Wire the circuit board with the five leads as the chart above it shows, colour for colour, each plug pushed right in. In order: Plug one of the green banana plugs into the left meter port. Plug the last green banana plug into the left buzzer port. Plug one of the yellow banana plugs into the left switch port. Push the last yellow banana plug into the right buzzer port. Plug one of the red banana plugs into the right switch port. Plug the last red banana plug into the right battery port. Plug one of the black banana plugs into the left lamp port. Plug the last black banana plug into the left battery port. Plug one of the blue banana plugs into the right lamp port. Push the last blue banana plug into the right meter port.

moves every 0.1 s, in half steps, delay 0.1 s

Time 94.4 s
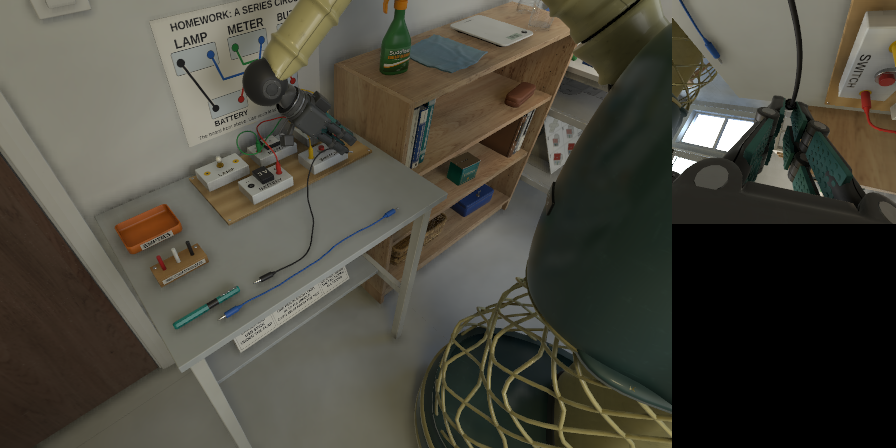C545 R502628445565573520470500595011e549512474

R408462505494536532500e518494517
R408466505497536532500e514494512
R408470502498536534500e512492509
R412478499499536536500e511490504
R416488498502538536500e507490500
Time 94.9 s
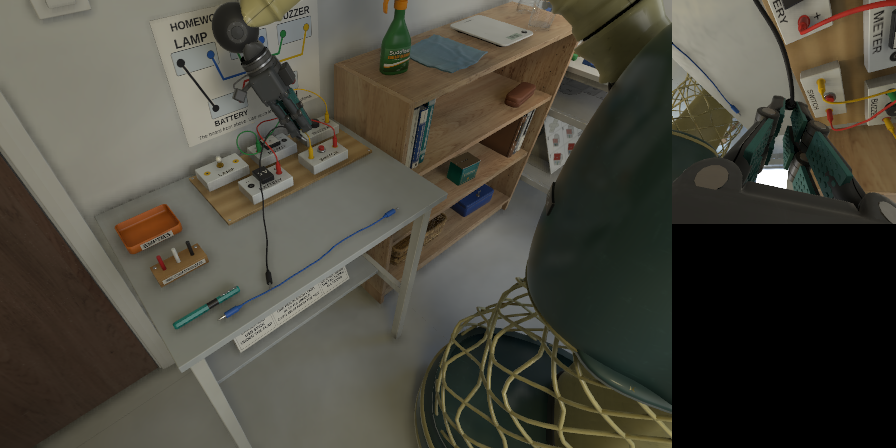C545 R477618446544590499503500600011e553510478

R419496496505538536500e505488494
R422504494508538537500e501484484
R424508492511538537500e495482474
R424512490514538535500e490478460
R424514485515538534500e480478445
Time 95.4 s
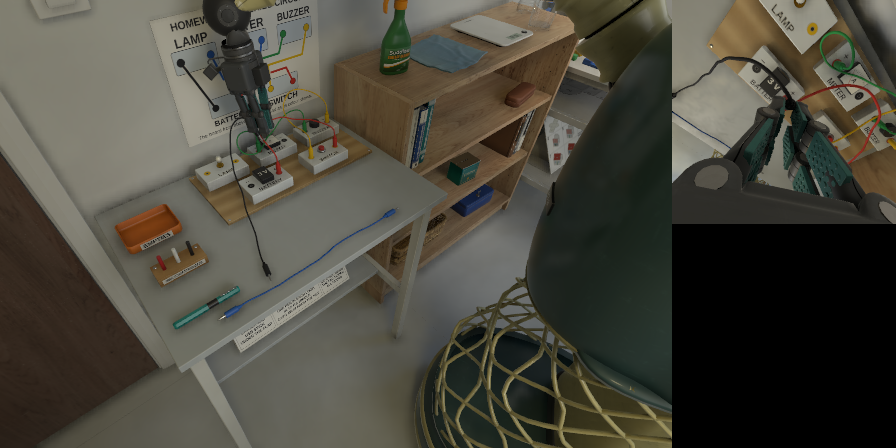C545 R456618445511599495537500593011e553507474

R422516484518538534500e473476428
R421516482520536533500
R423516481521536531500
R424518480523536527500
R433516481523530523500
